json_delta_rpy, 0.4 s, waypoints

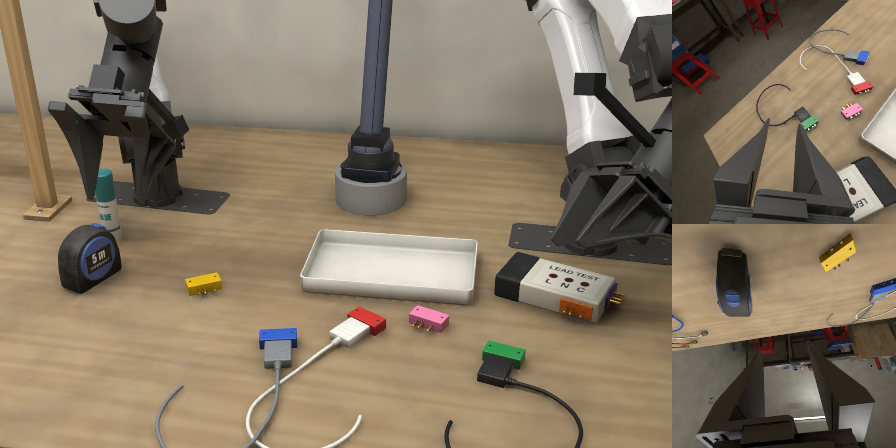R 293 -222 126, 69 2 -73, -6 100 -3, 58. L 310 276 143, 70 -41 -58, -69 -61 -40, 36. Camera 1087 266 554, -85 -25 -47, -27 96 -2

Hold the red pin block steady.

{"right": {"position": {"x": 0.0, "y": 88.4, "z": -1.9}, "rotation": {"roll": 0.5, "pitch": 1.0, "yaw": -9.4}}, "left": {"position": {"x": 10.1, "y": -25.2, "z": 19.4}, "rotation": {"roll": -0.3, "pitch": 1.1, "yaw": -6.4}}}
